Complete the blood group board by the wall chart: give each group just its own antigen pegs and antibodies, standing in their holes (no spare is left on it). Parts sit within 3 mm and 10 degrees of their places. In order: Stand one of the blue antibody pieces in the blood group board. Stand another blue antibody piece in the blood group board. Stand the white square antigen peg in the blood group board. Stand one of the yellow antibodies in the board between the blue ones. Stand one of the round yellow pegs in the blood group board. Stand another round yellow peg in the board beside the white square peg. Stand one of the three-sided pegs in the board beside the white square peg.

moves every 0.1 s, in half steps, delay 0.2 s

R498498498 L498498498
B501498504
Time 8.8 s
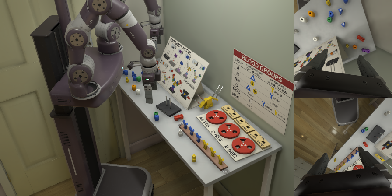C536 R484725566500600500520500598094e444611563 L492746719499600499521501598094e469628693

B505492513
B511483526
B517475540
B522468551
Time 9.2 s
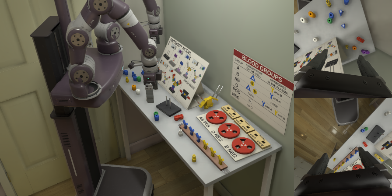C536 R487724566500600500516500599094e447611560 L489746719500600498517502599094e467628691

R502502494 B525463560
B528459567
B531456572
B533455575
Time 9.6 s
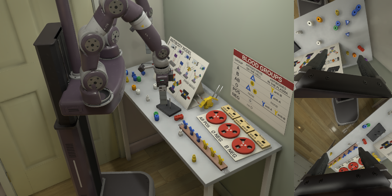C536 R504725562500600500496500600094e463611551 L475746712500600499496501600094e460628683

B533455575
B531456572
B528459567
B525464560
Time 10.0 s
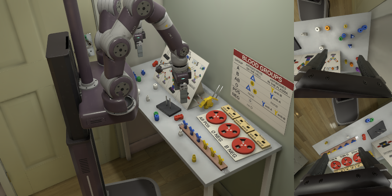C536 R521725563500600500476500597094e486611543 L463746704500600499477501597094e453628671

B521470550
B516477538
B511484526
B505492513
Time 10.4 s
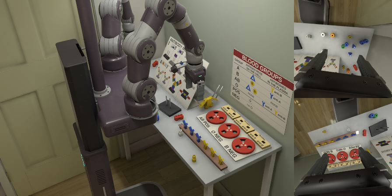C536 R535725566500600500461500592094e502611541 L454746696500600499461501592094e449628662

hold
hold
hold
hold
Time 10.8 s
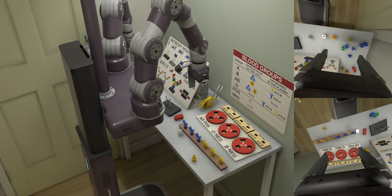C536 R535724567500600500460500591094e504611541 L453746695500600499460501592094e449628661

hold
hold
hold
hold
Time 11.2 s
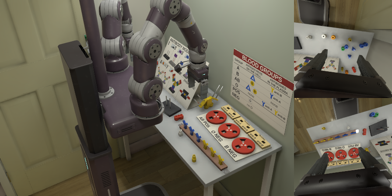C536 R535725567500600500460500591094e505611541 L453746695500600499460501592094e449628661

R496512498
R494532500502498498460
R490562502504498494460
R486588501506496492463
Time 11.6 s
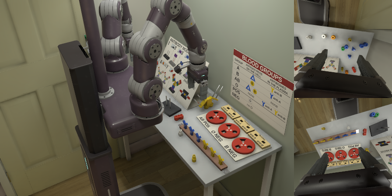C536 R534730567501600501459500591068e506613542 L453746695500600499460501592094e449628661

R480608503508494492500
R478616505508494492500
R478618505508496492500
R478612503508496492500
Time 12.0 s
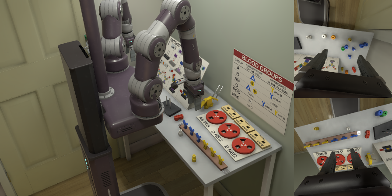C536 R531751568505600505456498590046e516626554 L453746695500600499460501592094e449628661

R484594501508496494500
R492572500506498496500
R496546498
R496524496
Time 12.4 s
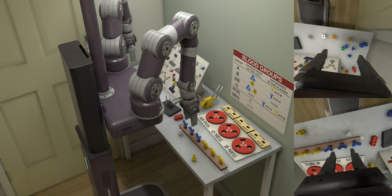C536 R528773569509599509454496589046e524646564 L453746695500600499460501592094e449628661

R498508498
hold
hold
hold
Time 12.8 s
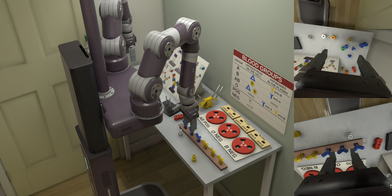C536 R528775569509599510454496588046e525649565 L453746695500600499460501592094e449628661

hold
hold
hold
R498498496
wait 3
R500508498
R502518498
R502526498500500498500
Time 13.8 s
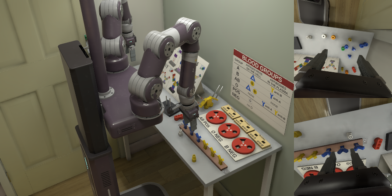C536 R528776569509599510454496589046e525650565 L453746695500600499460501592094e449628661

R500528498
R500522498
R498514498
R500506498500500500500
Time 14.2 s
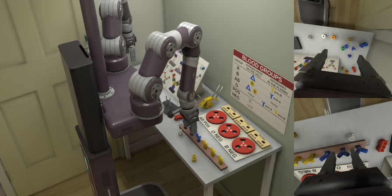C536 R528781569510599509454496588046e526656567 L453746695500600499460501592094e449628661

hold
hold
R498498498500500500485
hold
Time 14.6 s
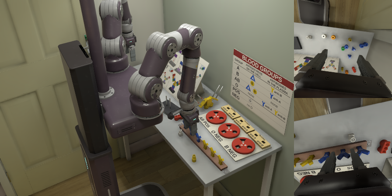C536 R528782569510599509454496588046e527657567 L453746695500600499460501592094e449628661

hold
hold
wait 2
R500484498500500500504
R502468498
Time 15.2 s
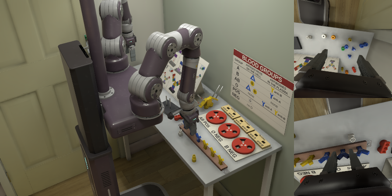C536 R528782569510599509454496588038e527657567 L453746695500600499460501592094e449628661

R516456503
R536454508500502500500
R569466515498504500500
R603480525498504498500
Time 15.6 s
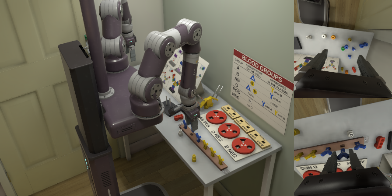C536 R534773570510599509454496589038e526648564 L453746695500600499460501592094e449628661

R621492530498504498500
R625498530500506498500
R627500530500506498500e537532486 Le500500502
R625500528500506496500
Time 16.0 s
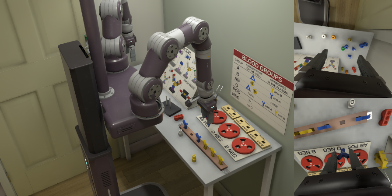C536 R556772577510599508457497590038e534648560 L453746695500600499460501592094e449628661

R623500528498506496500
R615502527498504496500
R593512520498504496500
R567520515
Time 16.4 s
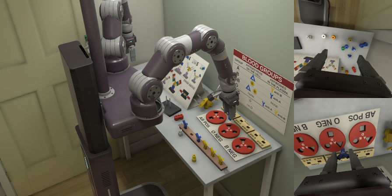C536 R585772584511599506461499592038e542658559 L453746695500600499460501592094e449628661

R536520508500502496500
R512514503
R500508500
R498504500
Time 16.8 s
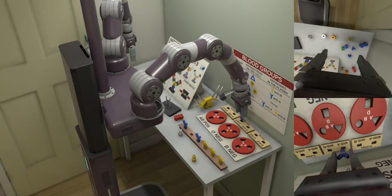C536 R592776586513599505462500593038e546667559 L453746695500600499460501592094e449628661

hold
R498500498
hold
hold
hold
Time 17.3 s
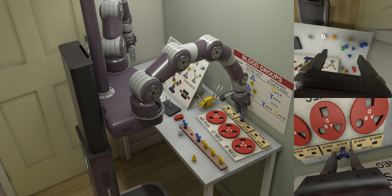C536 R592776586513599505462500593038e546667560 L453746695500600499460501592094e449628661

R498502498
R498504498500498500500
R498504498
R498504498
R498506498
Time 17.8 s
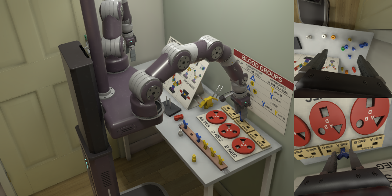C536 R592777586513599505461500592038e546668560 L453746695500600499460501592094e449628661

R500508498
R500510498
R500512498
R498510498
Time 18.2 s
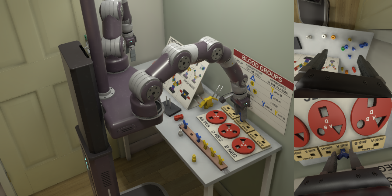C536 R592780586513599505461500592038e546670560 L453746695500600499460501592094e449628661

R498506498
hold
hold
hold
